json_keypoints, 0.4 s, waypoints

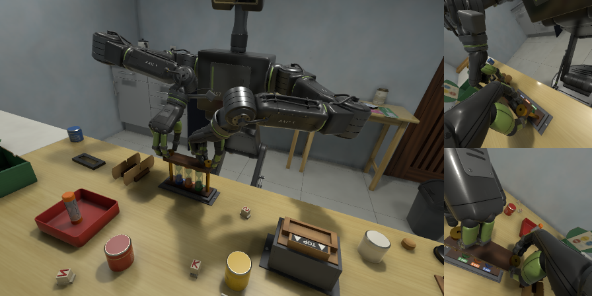R 426 -63 133, -1 -1 -100, 99 -12 -1, 27, tips 15 25 124, 24 66 125, 7 67 125, -10 41 56, -22 42 51. L 428 70 134, -2 0 -100, 40 92 -1, 24, tips 15 -28 124, 24 -69 126, 6 -67 125, -10 -43 56, -22 -42 51. Base. Camera 912 278 466, -83 -29 -48, -37 93 7
{"right": {"points": [426.6, -61.9, 253.0, 402.2, -60.3, 133.2, 449.0, -66.2, 132.8], "thumb": [15.0, 24.7, 123.8], "index": [23.8, 66.2, 124.8], "middle": [6.6, 67.5, 124.8], "ring": [-9.9, 41.5, 56.0], "little": [-22.0, 41.9, 50.9]}, "left": {"points": [430.2, 69.9, 254.3, 436.8, 90.5, 134.2, 419.2, 49.7, 134.4], "thumb": [15.2, -28.4, 124.1], "index": [23.9, -68.8, 125.5], "middle": [6.1, -66.7, 124.8], "ring": [-10.5, -42.6, 55.9], "little": [-21.9, -41.8, 51.2]}, "base": [0.0, 0.0, 0.000]}

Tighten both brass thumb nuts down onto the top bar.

{"right": {"points": [424.0, -63.3, 253.1, 404.7, -78.8, 133.3, 442.4, -49.6, 132.9], "thumb": [14.9, 25.7, 124.1], "index": [23.8, 67.8, 124.8], "middle": [6.6, 68.0, 124.9], "ring": [-9.9, 41.0, 59.1], "little": [-21.5, 40.4, 53.9]}, "left": {"points": [428.7, 69.9, 253.8, 418.3, 90.1, 133.9, 434.8, 48.4, 133.8], "thumb": [15.3, -26.7, 124.1], "index": [23.8, -68.4, 125.5], "middle": [6.1, -66.3, 124.6], "ring": [-10.6, -42.8, 57.2], "little": [-21.4, -41.5, 51.5]}, "base": [-0.1, -0.1, 0.000]}
